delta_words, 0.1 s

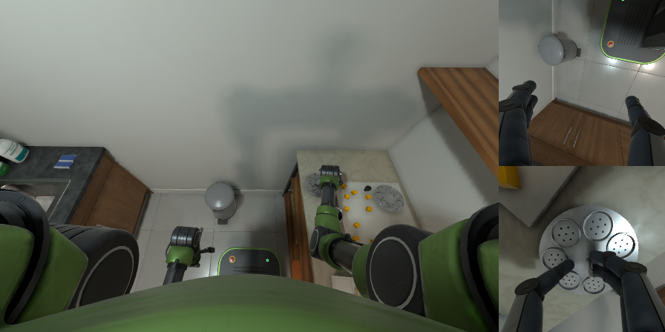R 407 937 427, -1 100 1, -65 0 -76, 22, tips 0 -20 145, 12 19 146, -12 19 146. L -228 869 81, -8 96 28, 4 28 -96, 126, tips 0 75 145, 12 -74 147, -12 -74 147. Base. Camera 1791, 0 87 50, 100 0 0

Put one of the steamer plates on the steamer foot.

R up 6 away 1 open 8t500495500i500504500m500504500 L right 0i500500500m500500500 B500500500
